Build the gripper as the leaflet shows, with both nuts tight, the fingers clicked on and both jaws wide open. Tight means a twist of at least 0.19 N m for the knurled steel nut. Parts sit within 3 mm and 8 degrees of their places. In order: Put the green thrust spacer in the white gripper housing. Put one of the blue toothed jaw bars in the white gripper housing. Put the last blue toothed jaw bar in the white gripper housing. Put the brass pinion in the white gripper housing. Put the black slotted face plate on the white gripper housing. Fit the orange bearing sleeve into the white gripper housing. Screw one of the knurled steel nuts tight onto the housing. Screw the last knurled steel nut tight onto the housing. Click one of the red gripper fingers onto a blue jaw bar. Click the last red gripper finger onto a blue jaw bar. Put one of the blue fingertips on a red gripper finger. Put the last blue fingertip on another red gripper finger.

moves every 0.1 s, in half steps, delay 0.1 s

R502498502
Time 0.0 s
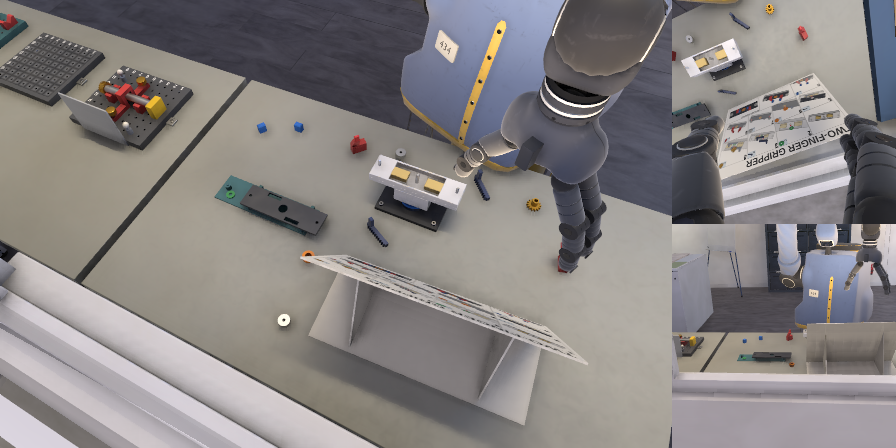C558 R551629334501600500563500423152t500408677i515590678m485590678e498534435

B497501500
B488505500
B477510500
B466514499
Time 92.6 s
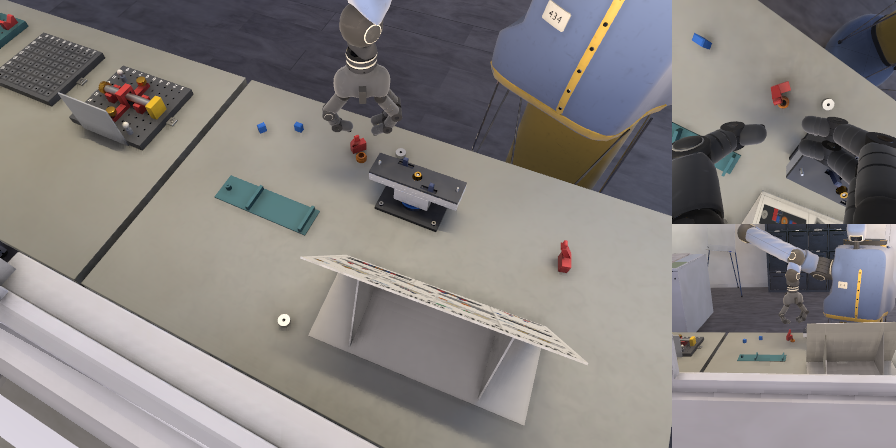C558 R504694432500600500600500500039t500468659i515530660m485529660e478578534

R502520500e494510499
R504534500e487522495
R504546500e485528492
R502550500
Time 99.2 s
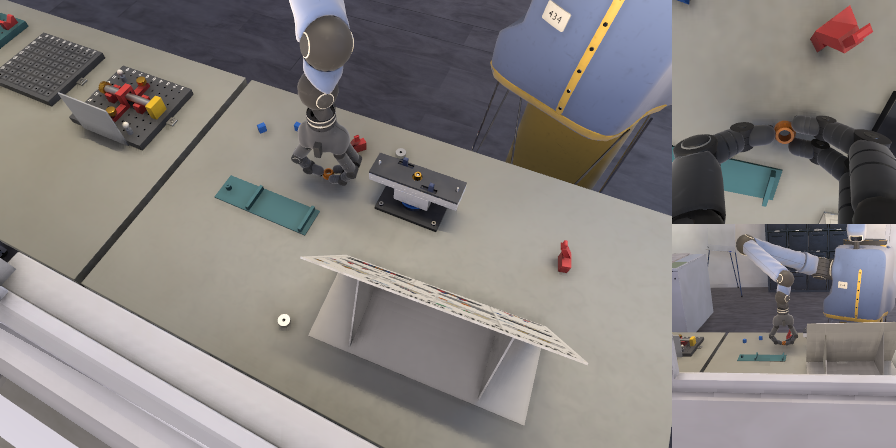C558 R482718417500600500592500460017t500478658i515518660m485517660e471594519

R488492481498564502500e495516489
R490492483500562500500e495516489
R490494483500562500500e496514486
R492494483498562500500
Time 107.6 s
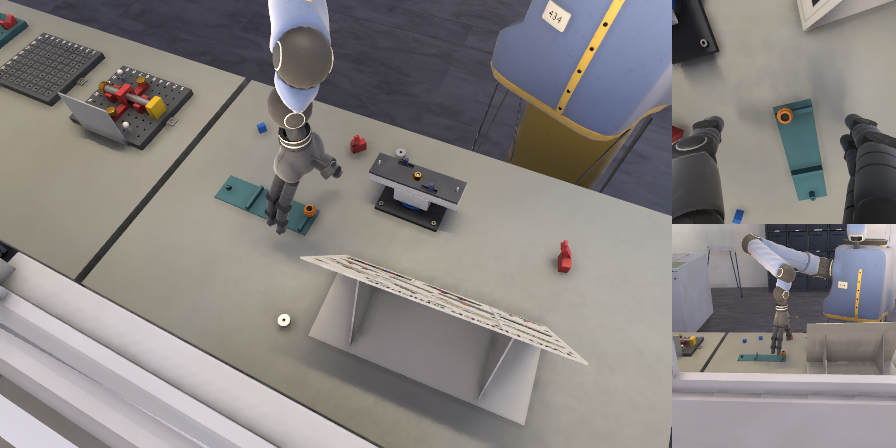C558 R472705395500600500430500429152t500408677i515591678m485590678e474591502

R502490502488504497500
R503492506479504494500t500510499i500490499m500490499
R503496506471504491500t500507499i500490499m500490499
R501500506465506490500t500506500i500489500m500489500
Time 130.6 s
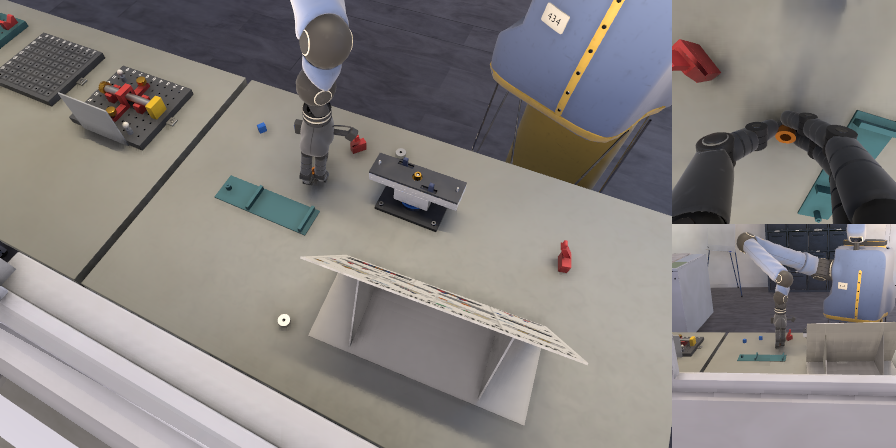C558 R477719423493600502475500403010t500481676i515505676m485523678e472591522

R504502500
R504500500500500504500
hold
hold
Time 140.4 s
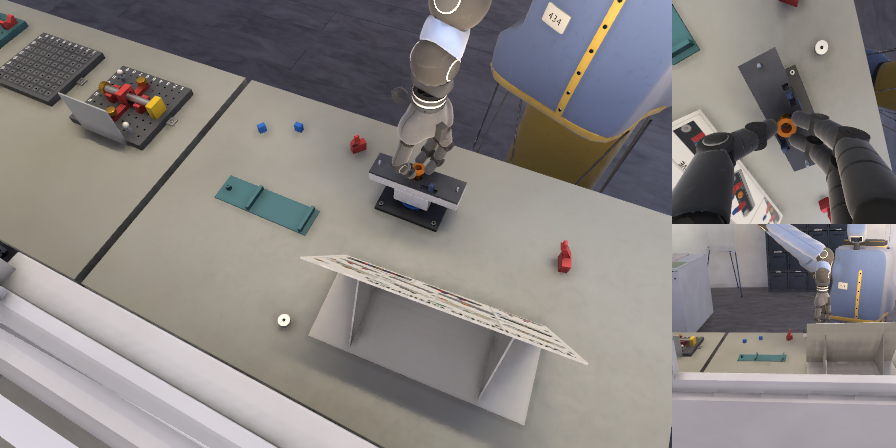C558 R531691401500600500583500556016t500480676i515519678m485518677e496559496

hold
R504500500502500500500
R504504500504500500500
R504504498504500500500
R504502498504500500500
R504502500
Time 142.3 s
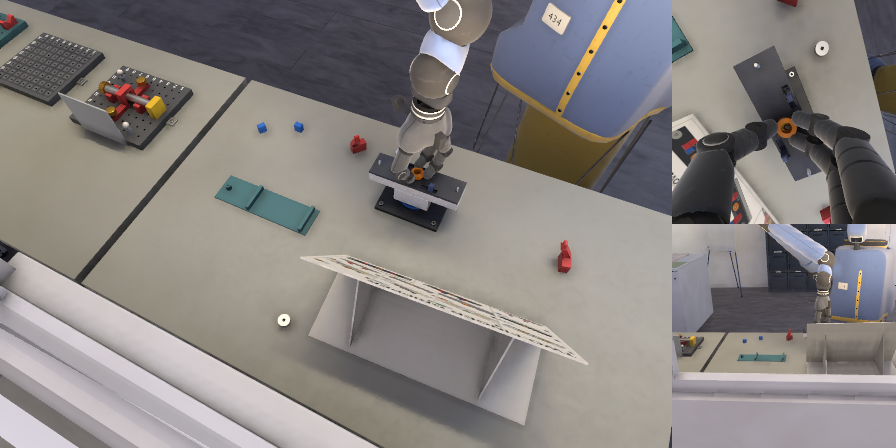C558 R531695401499600504583498556016t500481676i515519678m485518677e497560491

hold
R502502502t500503499i500496499m500498500
R502500502t500499500i500500501m500499500
Rt500498500i500502500m500501500
R502498500t500497500i500503500m500503500
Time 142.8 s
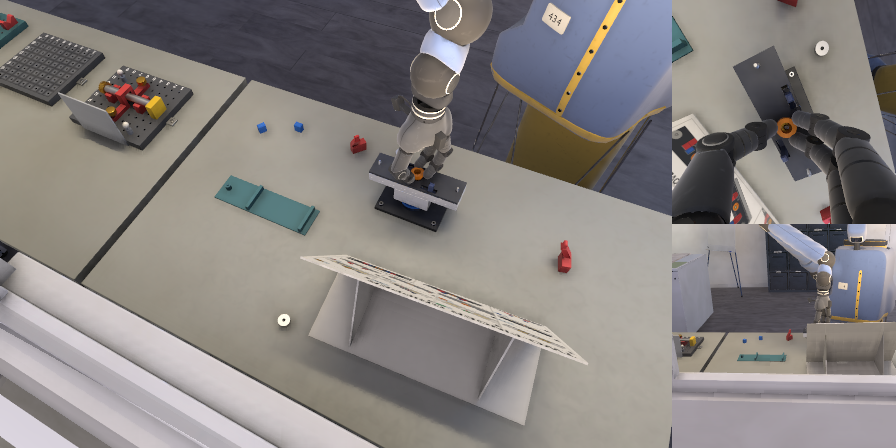C558 R531695401499600504583498556017t500480676i515520679m485518677e497560492

Rt500496500i500504499m500504500
Rt500496500i500504500m500504500
R504494500m500503500
R504492500t500498500i500501500m500501500
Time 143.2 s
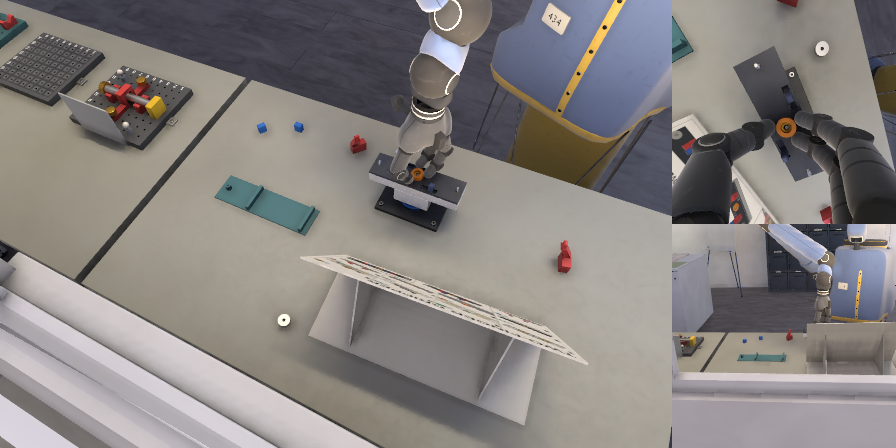C558 R531695401499600504583498556025t500476676i515524678m485522677e497560492

Rm500501500
Rt500499500m500501500
Rm500502501
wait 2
R502500502496500498500
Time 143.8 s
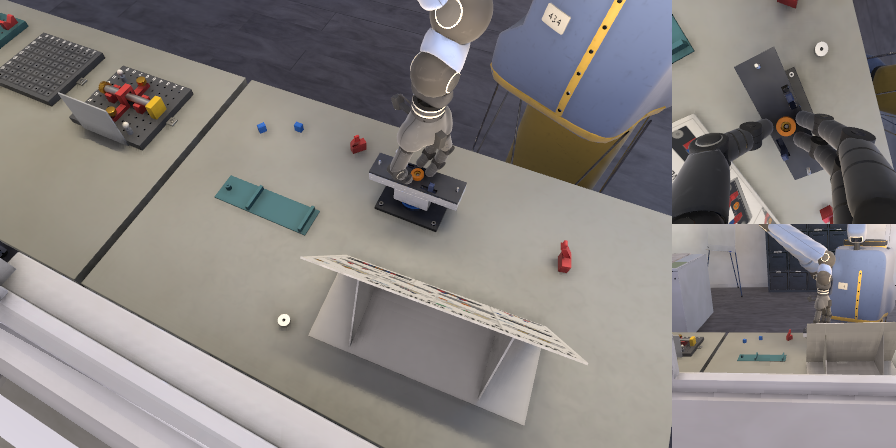C558 R531694401499600504583498556028t500474676i515525678m485525678e497560492

R502502502492500499500t500504500i500495500m500496500
Rm500495500
Rt500504500i500495500m500495500
R504498498498500500500t500504500i500494500m500495500
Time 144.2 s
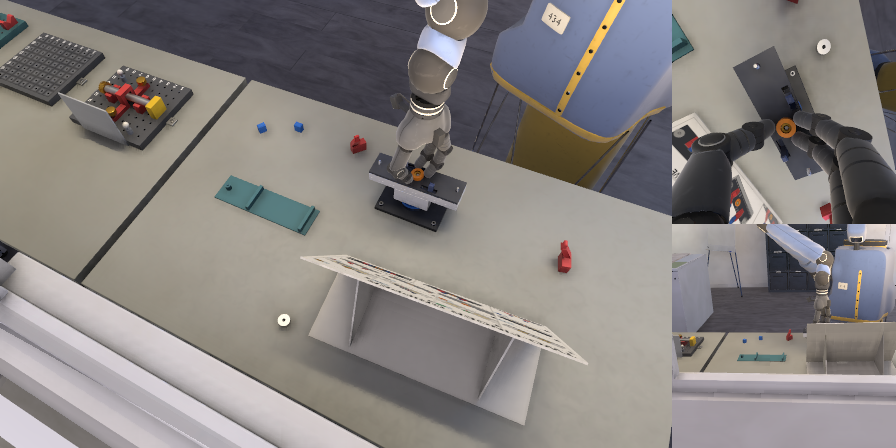C558 R531695401500600501583500556021t500477676i515521678m485521678e495561494

Rt500504500i500495500m500494500
Rt500504500i500499500m500498500
Rt500502499i500498499m500498499
Rt500504498i500495498m500496498
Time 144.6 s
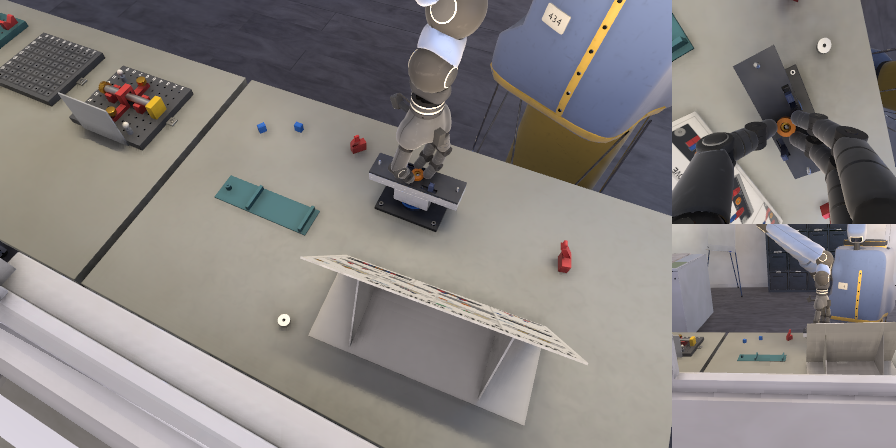C558 R531695401500600500583500556017t500480677i515519679m485519679e495561495

R504498500t500502498i500496498m500497498
Rt500502499
R506498497
hold
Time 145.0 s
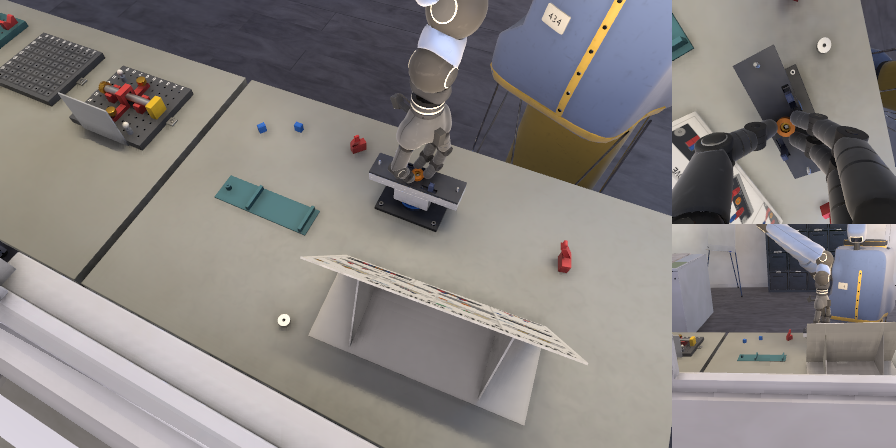C558 R531695401500600500583500556015t500480676i515517678m485518678e495561495

R506500497
Rm500498500
R504502500t500503499
Rt500504499
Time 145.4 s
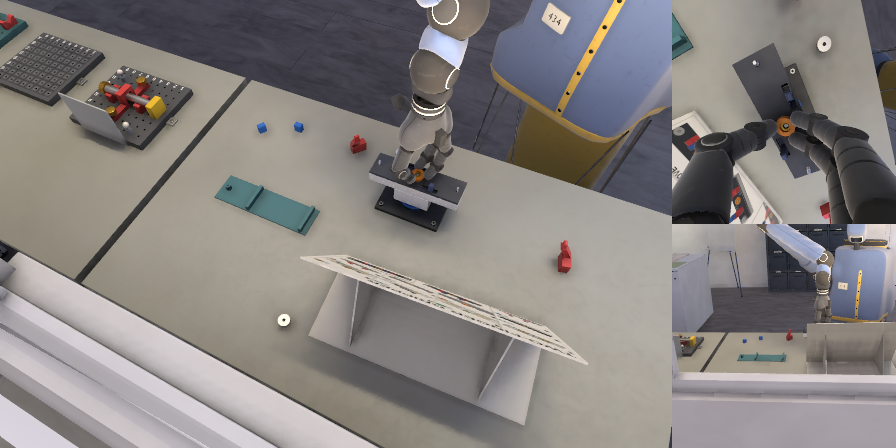C558 R532695400500600500583500556015t500480676i515517678m485517678e495561494

hold
hold
Rt500502500i500498500m500499500
R502498500t500499500i500499500m500499500
Rt500498500i500501500m500502500
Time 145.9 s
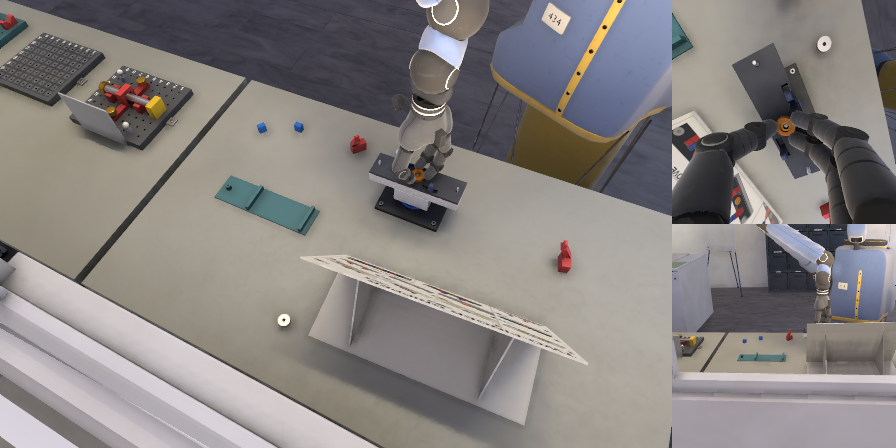C558 R532695401500600500583500556016t500480676i515518678m485518678e495561494

R502498500t500497500i500503500m500503500
R502496500t500496500i500504500m500505500
R502494500i500504500
R502490500i500503500m500504500
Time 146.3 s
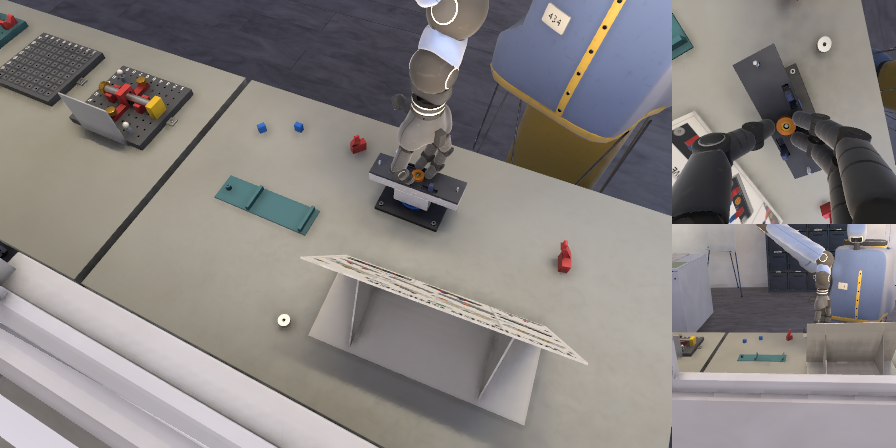C558 R531694400500600500583500556024t500475676i515521678m485522678e495561495

R502488502i500503500
R502488502
R502492500t500499500
hold
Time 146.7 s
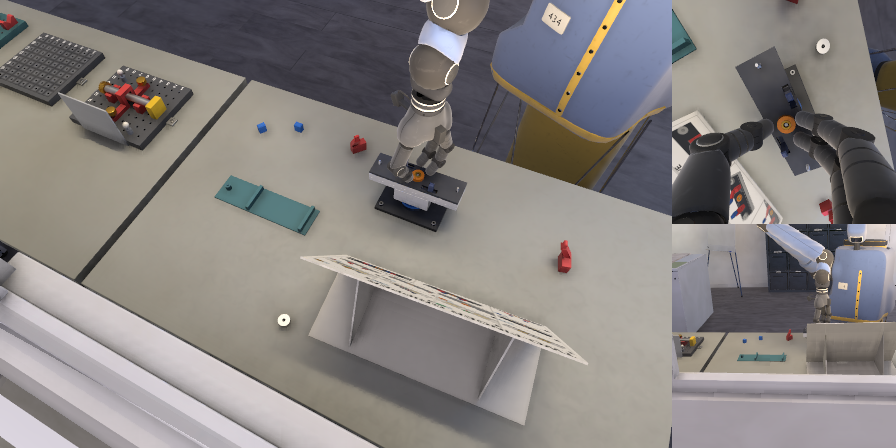C558 R531693401500600500583500556027t500475676i515524678m485524678e495560496

R504498500
hold
hold
R503478506500494500500i500501500m500501500
R504460516500484500500e511476527
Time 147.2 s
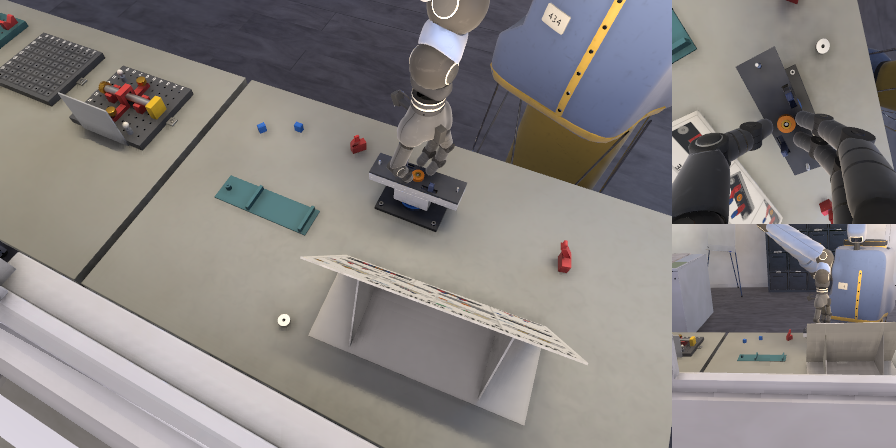C558 R531691401500600500582500557028t500474676i515524678m485524678e496559497

R503460538500462500500e511470545
R503472558502440500500e505476560
R500486564502432500500e499486563
R498500565502430502500e495492557
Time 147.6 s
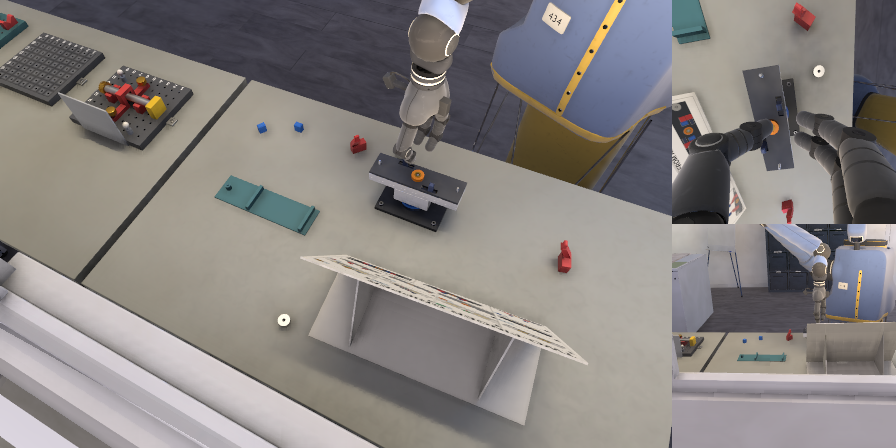C558 R531685410500600500559500581029t500474676i515525678m485525678e498554506

R498512563502430502500e490498552
R497524559502430500500e487506546
R497540557502430500500e482514538
R495552555502430500500e477522529
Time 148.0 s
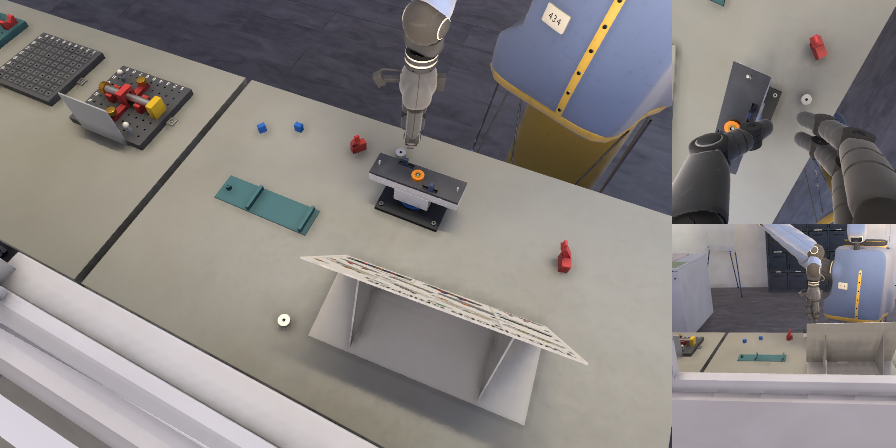C558 R530691426500600500502500600029t500474676i515525678m485525678e496554519

R494564549502438500500e472530516
R493570539500448500500e455554509
R495564525500462502500e444572503
R497552512500478502500
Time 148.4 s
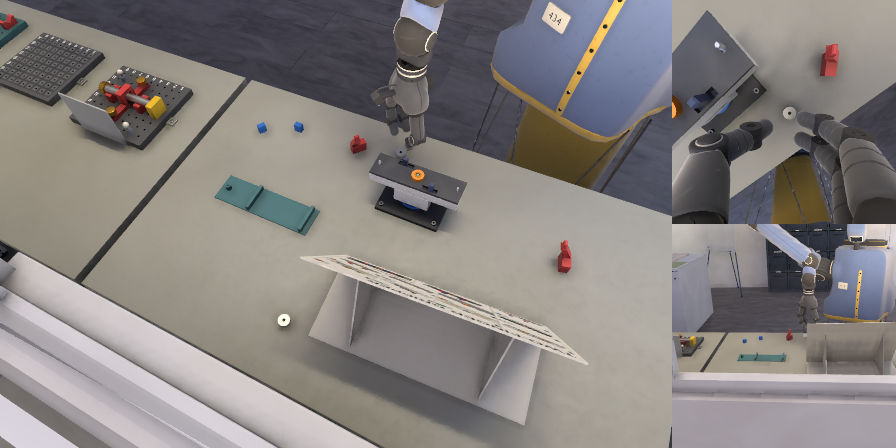C558 R528706434500600500463500593029t500474676i515525678m485525678e487565521

R501538506500490500500
R504524502
R504512502
R502504500500500502500
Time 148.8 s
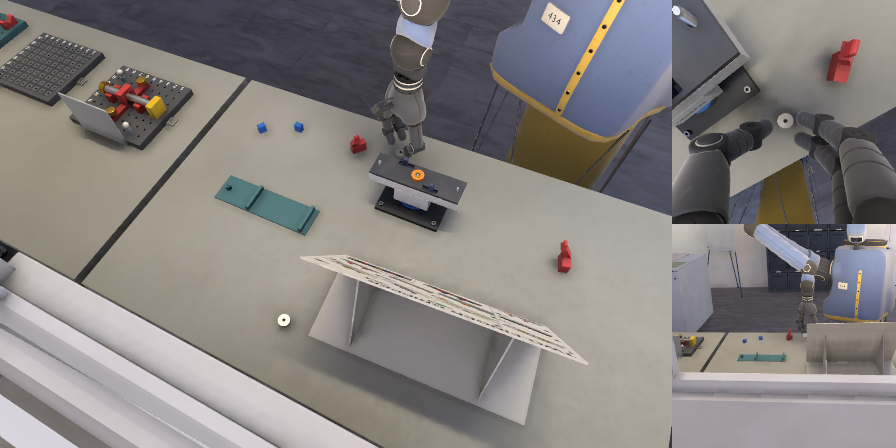C558 R528712435501600500459500591029t500474676i515525678m485525678e484569519

hold
hold
hold
R504504498
R504514498
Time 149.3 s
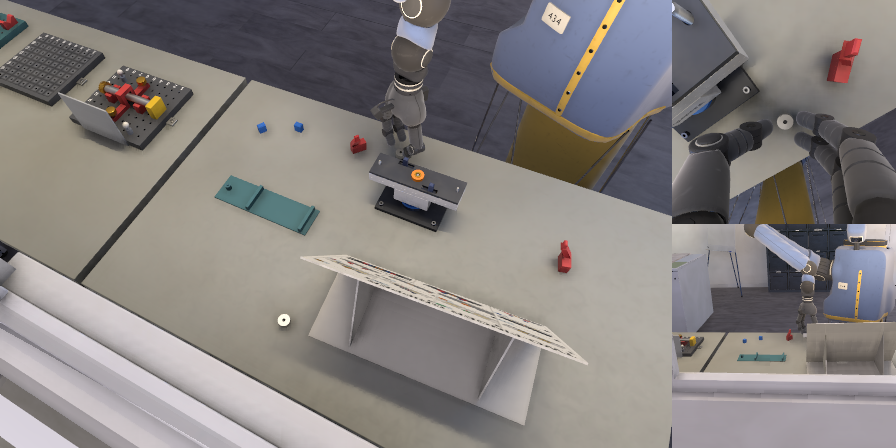C558 R528713435500600500459500591029t500474676i515525678m485525678e484570518

R504522498
R502524500
R502518500
R502512500
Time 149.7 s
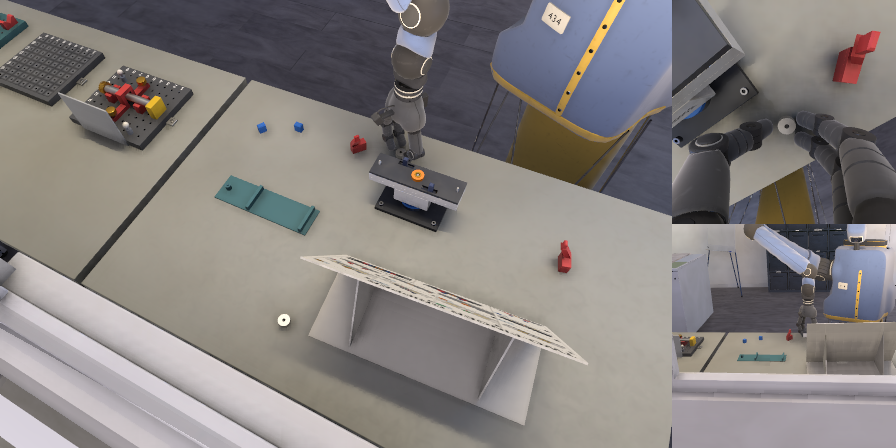C558 R528717435500600500459500591029t500474676i515525678m485525678e482573515

R504506500
hold
Rt500504500i500495500m500495500
R502502502
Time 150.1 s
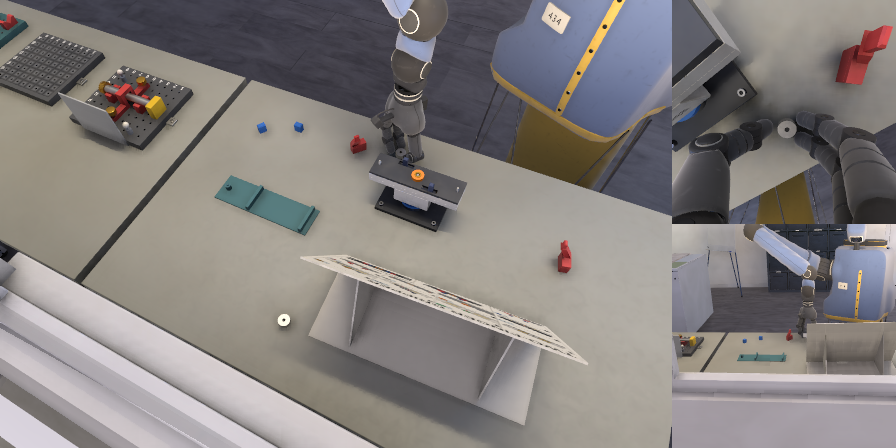C558 R528719435500600500459500591028t500475676i515525678m485525678e482574514

Ri500495500
Rt500504500i500495500m500495500
Rt500504500i500495500
Rt500504500i500495500m500496500
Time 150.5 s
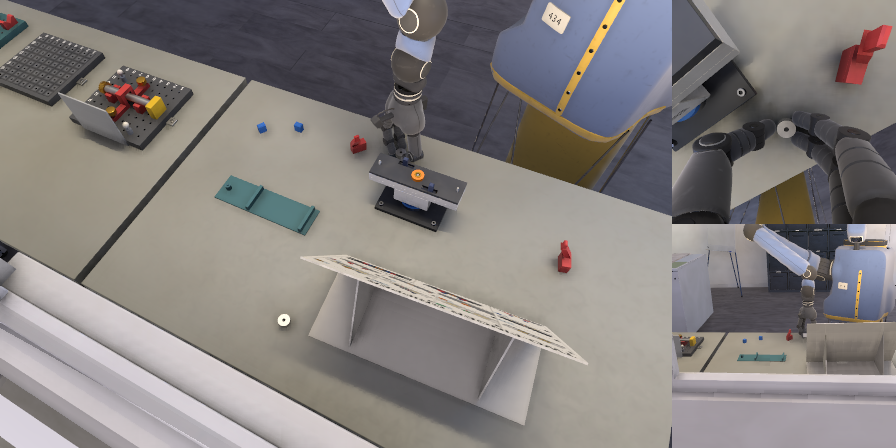C558 R528719435500600500459500591018t500479676i515519678m485519678e481574515

Rt500504500i500495500m500495500
R502502500t500501500i500499500m500499500
Rt500505498i500496498m500497499
Rt500509496i500493497m500494497
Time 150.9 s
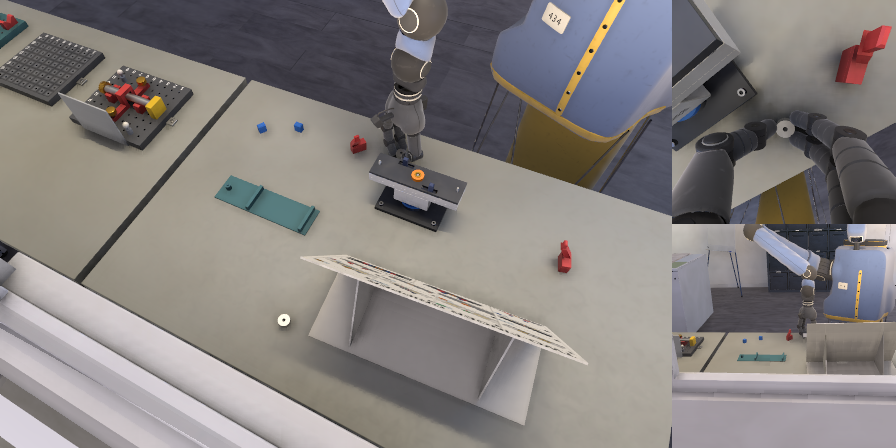C558 R528719435500600500459500591016t500479677i515517678m485518678e481574515

Rt500512496i500491497m500492497
Ri500492497
Rm500492497
hold
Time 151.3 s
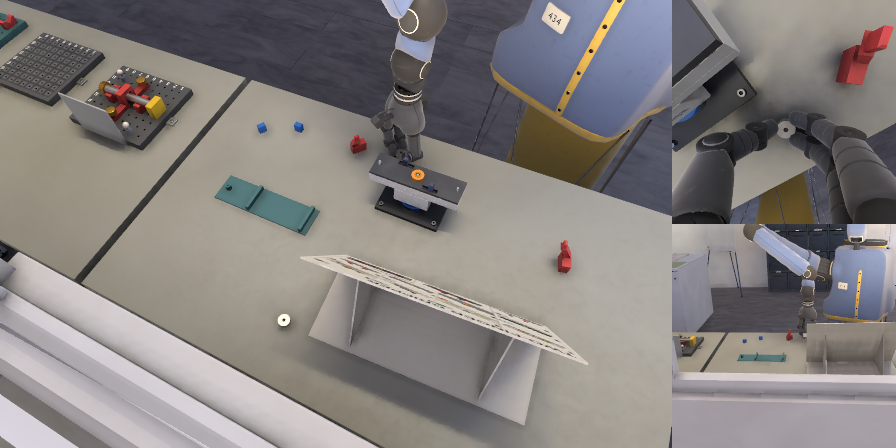C558 R528719435500600500459500591013t500481676i515515678m485518677e481574515

Rt500510496
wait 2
R502478500e507486511
R500452498500494500500e517472522
R492424487500474500500e524458531
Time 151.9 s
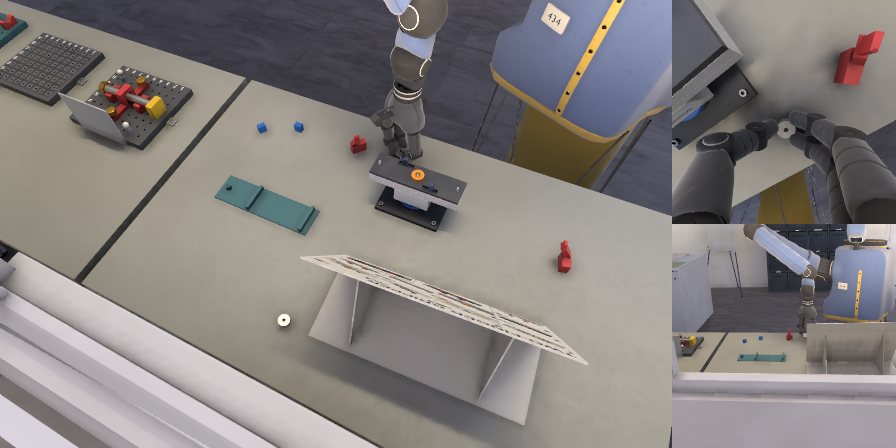C558 R527716435500600500458500591013t500481676i515515678m485518677e482573516

R483406472500452500500e530452531
R477412460502438500500e530456517
R473428457502430502500e527464503
R471444457502428502500e521472493
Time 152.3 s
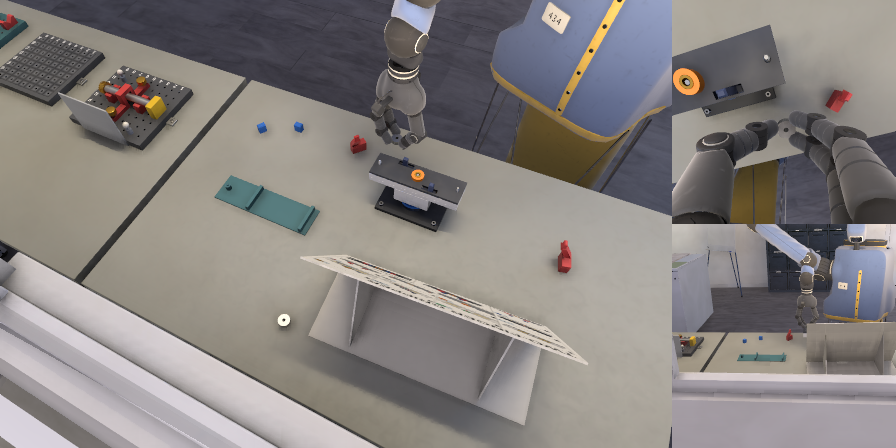C558 R522696427500600500422500563013t500481676i515515678m485518677e490560521

R471454459502428500500e519476490
R473468461500434500500e516482484
R478478464500442502500e512488480
R484488470500452502500e508494481
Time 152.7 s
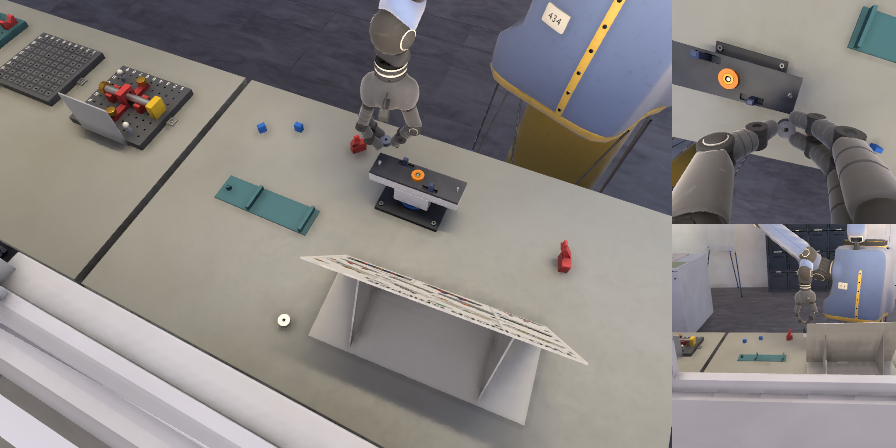C558 R516690419500600500403500523013t500481676i515515678m485518677e494556519

R489496477500462500500e504498483
R494504485500476500500
R497508490498486500500
R500508496
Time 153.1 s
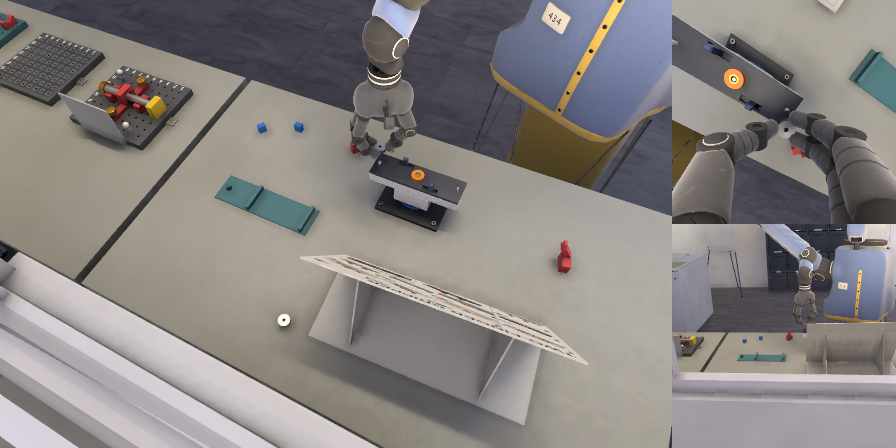C558 R513690415500600500400500498013t500481676i515515678m485518677e495555514

R502504500500498502500
R504500500500500502500
hold
hold
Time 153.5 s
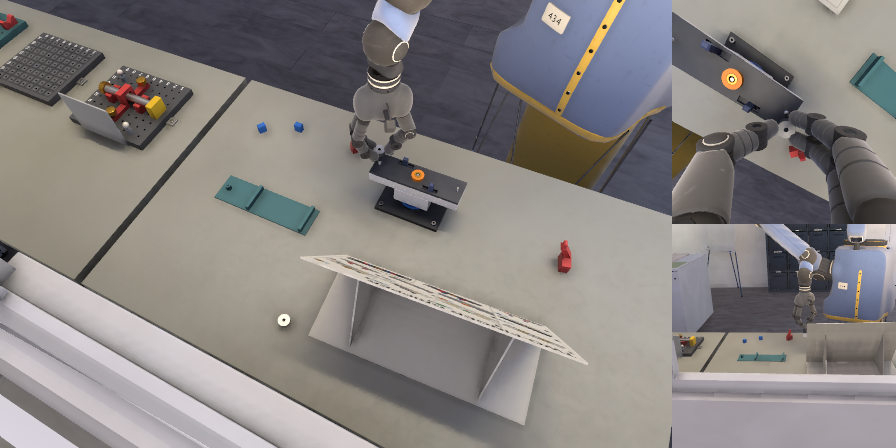C558 R513691415500600500400500496013t500481676i515515678m485518677e495556513

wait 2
R503498496
R503500492
R503502490
R503502490502500502500
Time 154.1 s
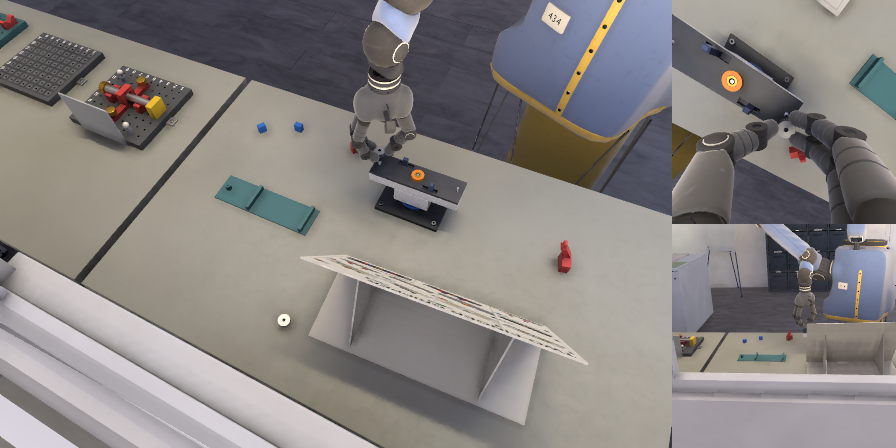C558 R513691414500600500400500496013t500481676i515515678m485518677e495556513

R503500490
R505500489500500502500
R503504494
R502508498
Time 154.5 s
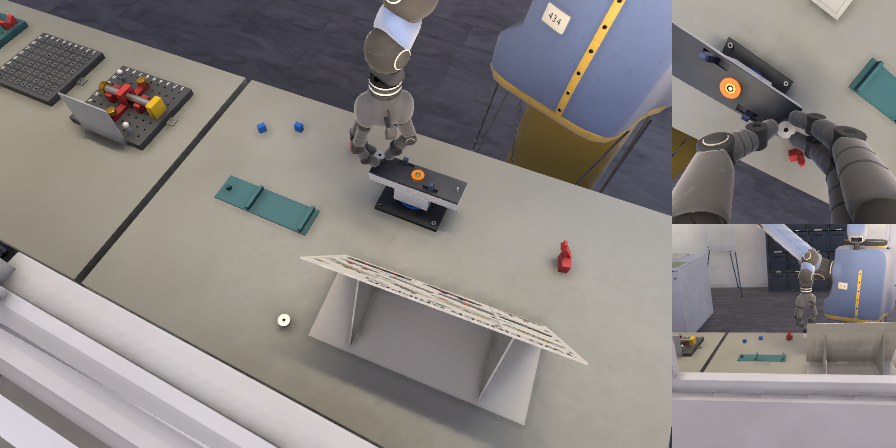C558 R513692412499600501400499496013t500481676i515515678m485518677e495556509

R502510500
R504510502
hold
hold
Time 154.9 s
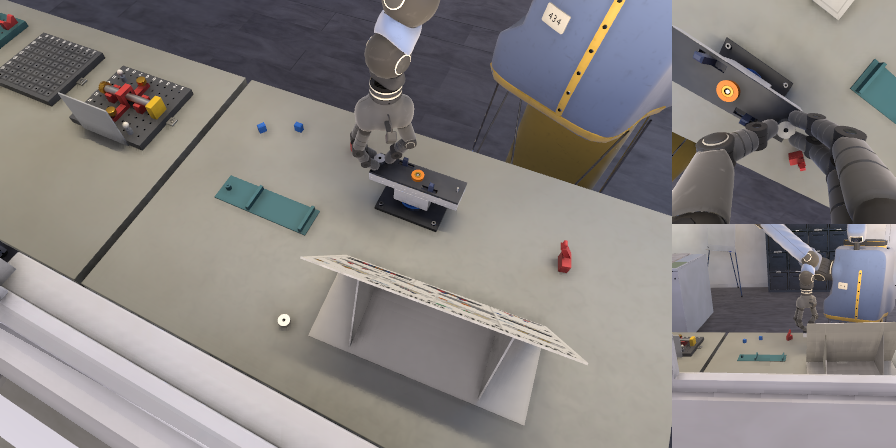C558 R513694411499600501400499496012t500482676i515515677m485518677e495557508

R502504502500526498500
R502502502498556498500e483520508
R502502502498578498500
R504502502498590498500e480524504
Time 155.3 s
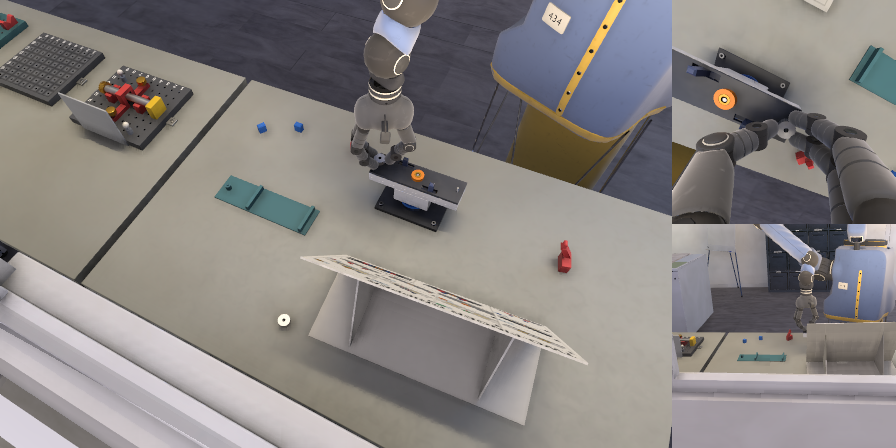C558 R513694411499600500403500524013t500482676i515515677m485517677e492560510

R502502500500594500500
R502502500500594500500
R502502502500594500500e482526502
R502502502500594500500
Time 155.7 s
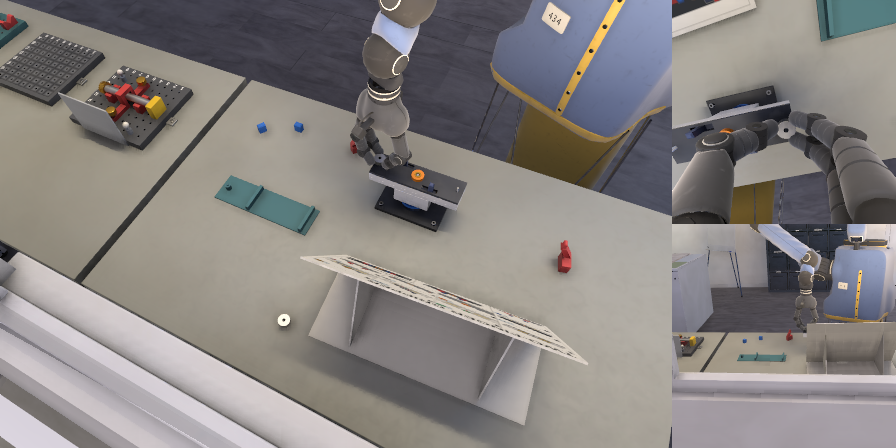C558 R513694411500600500435500576013t500481676i515515677m485517677e490563510

R502502502500594500500e482524502
R502502502498594500500
R502502502498596500500e482522504
R502502502500596498500
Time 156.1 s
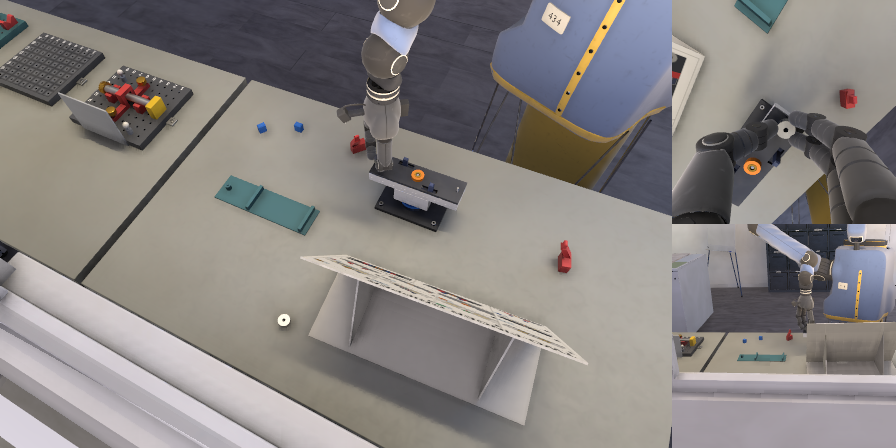C558 R512694411499600499509501600013t500481676i515515677m485517677e486568511

R502502502500594498500e484524502
R502502502500594500500
R502502502500594500500e486522502
R502502502500594500500
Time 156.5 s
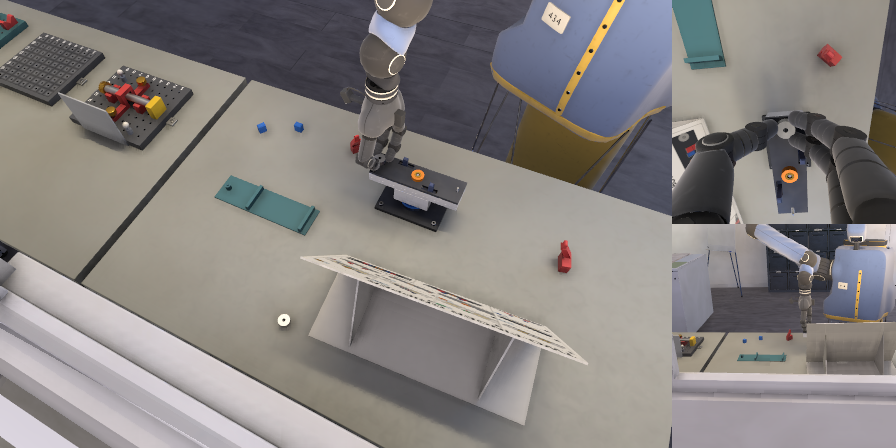C558 R512694411500600500572500569013t500481676i515515677m485517677e483572511

R502502502500596500500
R502502502500596500500e486522504
R502502504498594500500
R502502504500594500500e488520503
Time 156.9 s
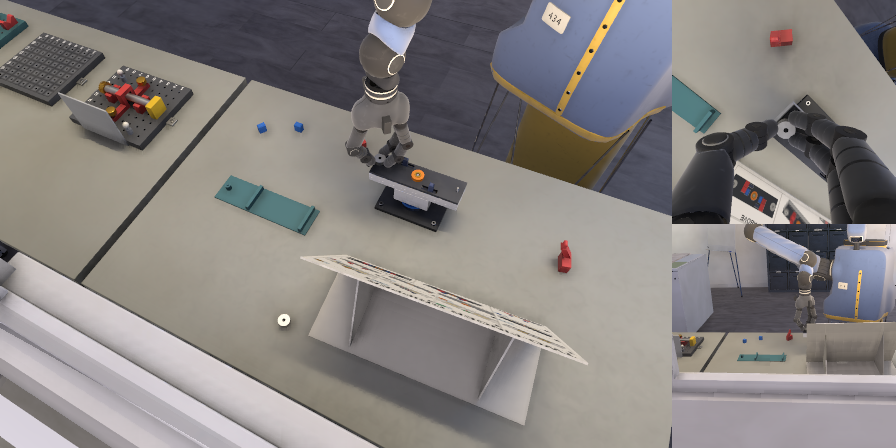C558 R512695411500600500599500513013t500481676i515515677m485517677e481575512

R502502502500596500500
R502502502500596500500e488520501
R502502504500594500500
R504502502500594500500e488520501
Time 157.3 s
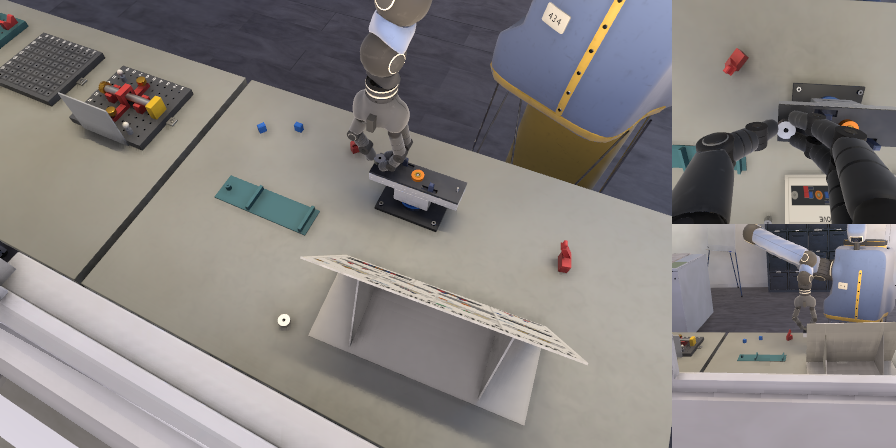C558 R512695412500600500583500445013t500482676i515515677m485518677e479578512

R504502502500594500500
R504500502500594500500e490518501
R504502502500596500500
R504502502500596500500e490518501
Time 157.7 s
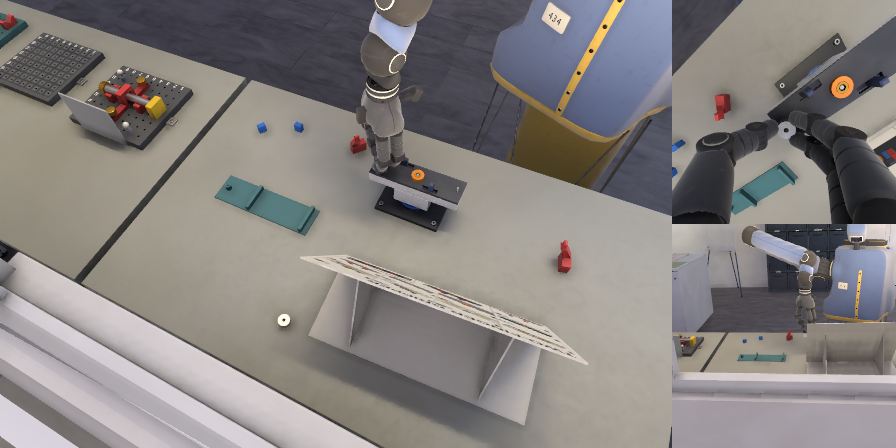C558 R513694412500600500527500404013t500482676i515515677m485518677e478581512

R502500502500594500500
R504502502500588500500t500505498i500496499m500495499e500500500
R504502502500578500500t500501500i500499500m500499500e520462502
R502500502500558502500t500499500i500501500m500501500e528450501
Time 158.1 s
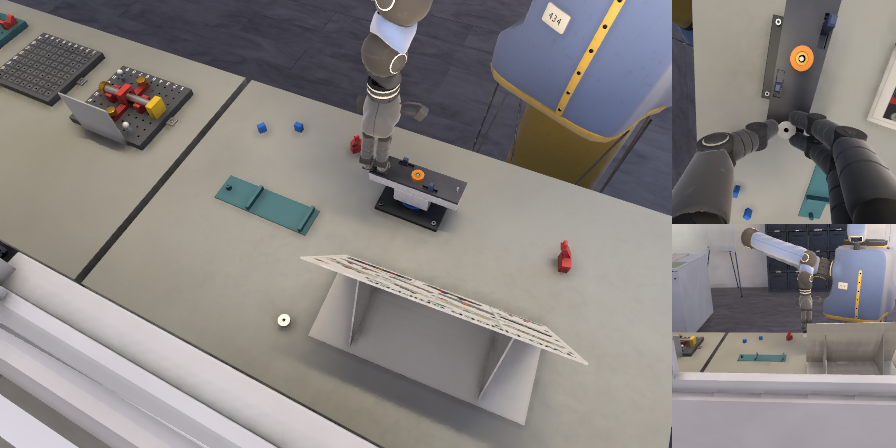C558 R513695412501600500452500412013t500482676i515516677m485518677e479580512

R502500502500528502500t500497500i500502500m500503500
Rt500497500i500503500
Rm500502500
hold
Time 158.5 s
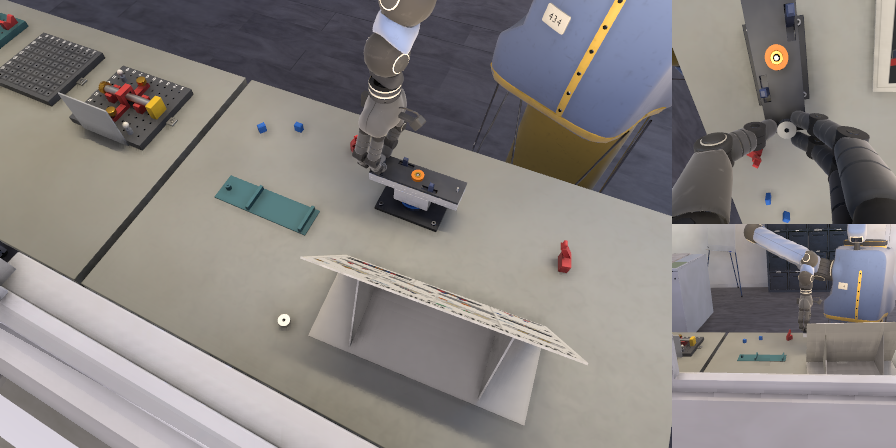C558 R513695412500600500436500423019t500478676i515519678m485521678e481576512

R504496502500488500500m500500499
R502494500500462500500m500499500e504492502
R500494500500436500500i500499499
R502496500500418500500i500498499e506488501
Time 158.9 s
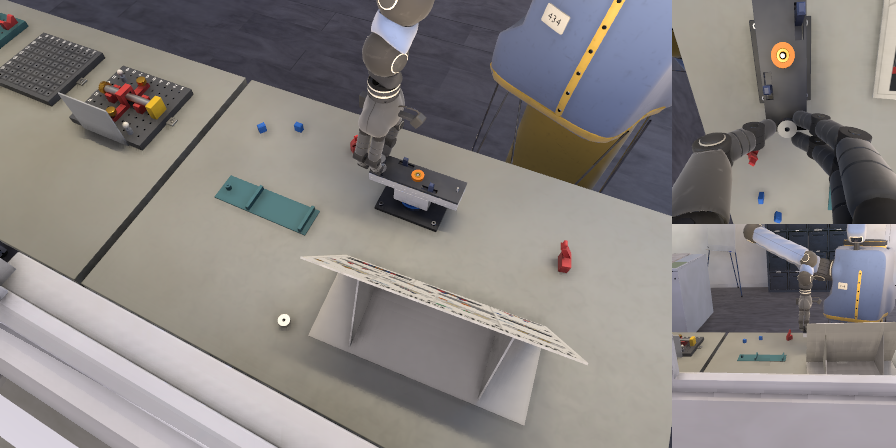C558 R513694412500600500453500412021t500478676i515521678m485521677e482574512

R502498500502408500500
R502496498502406502500e508486499
R502496498500406502500e510484501
R502498500500406500500i500502500m500501500
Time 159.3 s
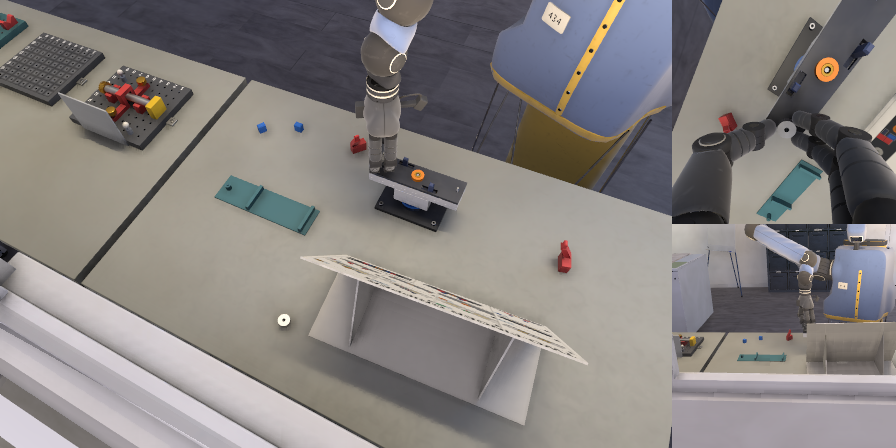C558 R513694412500600500520500402020t500478676i515519677m485521678e484570512

R500498500502406500500t500499500e508488501
R500498498500406500500i500503500
R502496498500406502500t500498501i500502501m500501501e512482499
R502498500500406502500
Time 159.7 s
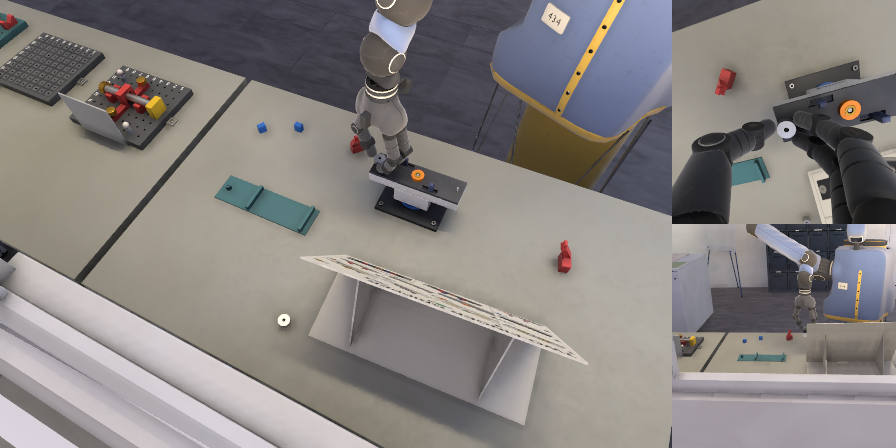C558 R512694412500600500580500440022t500477676i515522677m485522678e486567512

R504496498502406500500m500501500e512484497
R504498498502406500500
R504498498500406502500e512484497
R502498500500404500500
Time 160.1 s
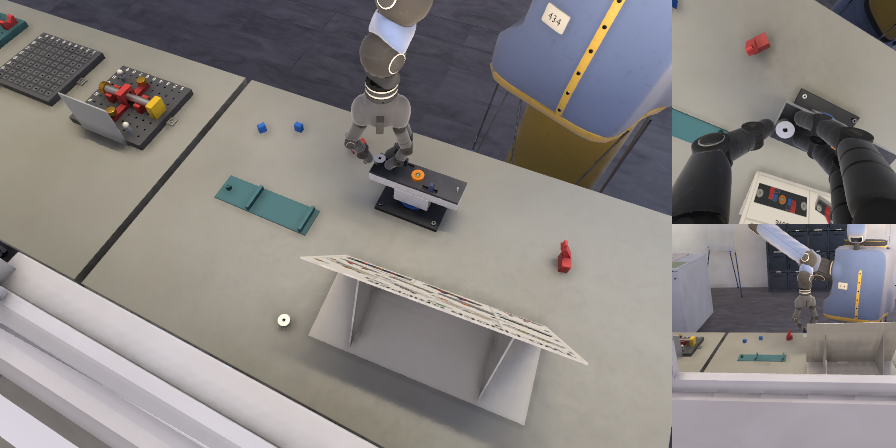C558 R512694412500600500600500499025t500476677i515523678m485523678e489564511

R504496498500404500500e514482496
R504498498500406502500
R504498498500406502500e515484494
R504498500500406500500
